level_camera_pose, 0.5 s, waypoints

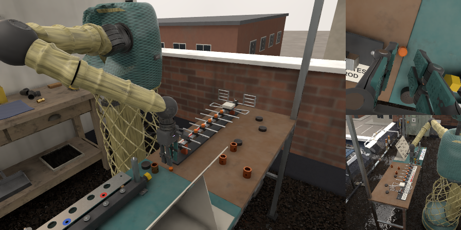R -42 549 717, 0 100 0, -64 0 -77, 29. Base. Camera 616, -2 44 90, 100 5 0
R489637429500600500436500423029 B500500500

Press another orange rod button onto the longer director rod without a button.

R490644430500600500436500423029
